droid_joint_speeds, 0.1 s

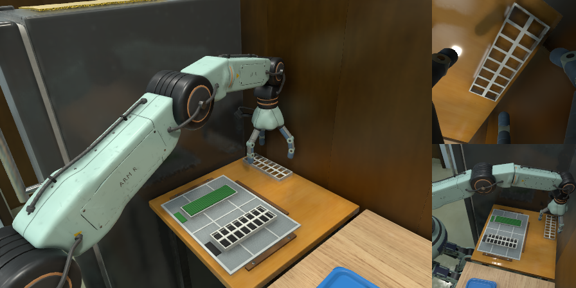R joints -7 49 40 -2 79 17, 653 75 860, 1 -1 -100, 98 -17 1, 122, tips 0 -69 147, 60 34 147, -60 34 147. Torso joints 144. Base. Camera -51 -412 1332, 62 63 -46, 68 -73 -7

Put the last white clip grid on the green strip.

[0.00, 0.05, 0.07, 0.00, -0.12, 0.00, 0.14, 0.000, 0.000, 0.000, 0.000, 0.000, 0.000, 0.000, 0.000, 0.000, 0.000, 0.000, 0.000, 0.00]
